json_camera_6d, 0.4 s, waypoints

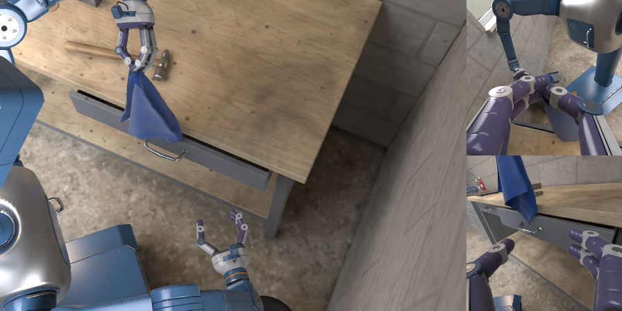R -38 169 1565, -28 -82 50, 96 -22 18, 71, tips 0 -49 146, 12 39 147, -12 39 147. L -223 -202 1376, 0 99 12, -90 -5 44, 0, tips 0 4 142, 12 -1 143, -12 -9 146. Camera 2424, 1 -39 -92
{"right": {"position": [-0.038, 0.169, 1.565], "rotation": [0.032, -0.527, -0.849, 0.958, -0.225, 0.175], "gripper": 0.071, "thumb": [0.000, -0.049, 0.146], "index": [0.012, 0.039, 0.147], "middle": [-0.012, 0.039, 0.147]}, "left": {"position": [-0.223, -0.202, 1.376], "rotation": [-0.441, 0.105, -0.891, -0.897, -0.054, 0.438], "gripper": 0.000, "thumb": [0.000, 0.004, 0.142], "index": [0.012, -0.001, 0.143], "middle": [-0.012, -0.009, 0.146]}}

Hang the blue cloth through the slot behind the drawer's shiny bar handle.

{"right": {"position": [-0.093, 0.158, 1.652], "rotation": [0.068, -0.571, -0.818, 0.953, -0.206, 0.224], "gripper": 0.050, "thumb": [0.000, -0.034, 0.146], "index": [0.012, 0.030, 0.147], "middle": [-0.012, 0.030, 0.147]}, "left": {"position": [-0.219, -0.193, 1.416], "rotation": [-0.440, 0.108, -0.891, -0.898, -0.056, 0.437], "gripper": 0.000, "thumb": [0.000, -0.012, 0.133], "index": [0.012, 0.009, 0.138], "middle": [-0.012, 0.008, 0.138]}}
